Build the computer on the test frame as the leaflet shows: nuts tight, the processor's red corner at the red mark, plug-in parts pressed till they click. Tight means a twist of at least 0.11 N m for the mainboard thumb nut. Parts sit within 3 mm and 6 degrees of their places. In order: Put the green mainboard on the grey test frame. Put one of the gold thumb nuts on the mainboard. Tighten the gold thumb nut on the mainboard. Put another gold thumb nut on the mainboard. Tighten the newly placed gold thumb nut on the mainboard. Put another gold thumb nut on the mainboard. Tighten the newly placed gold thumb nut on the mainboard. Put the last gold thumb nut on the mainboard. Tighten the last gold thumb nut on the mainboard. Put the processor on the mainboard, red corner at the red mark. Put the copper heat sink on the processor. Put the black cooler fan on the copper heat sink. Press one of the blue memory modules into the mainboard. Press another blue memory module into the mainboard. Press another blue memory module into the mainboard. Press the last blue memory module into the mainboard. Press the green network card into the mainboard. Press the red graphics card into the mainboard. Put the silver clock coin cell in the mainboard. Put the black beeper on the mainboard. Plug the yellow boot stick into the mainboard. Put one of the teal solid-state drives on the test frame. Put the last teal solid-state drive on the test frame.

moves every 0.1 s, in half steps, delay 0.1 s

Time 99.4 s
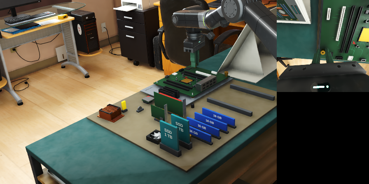C526 R549660639500600500439500421025e578575554

hold
hold
hold
R500496498500456500500
R500496498500412500500
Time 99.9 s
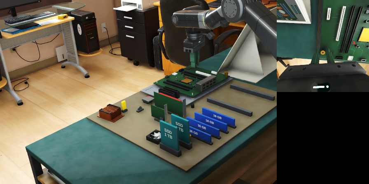C526 R549660639500600500443500418021e578575554

R500498498500398500500
R500500498500398500500
R501498496500398500500
R501498496500398500500
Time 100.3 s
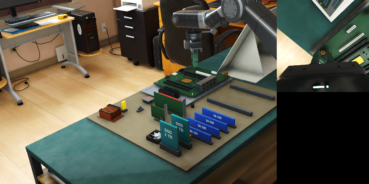C526 R549660639500600500516500401021e578575554

R500498498500398500500
R500498498500404500500
R500498498500440500500
R500498498500480500500
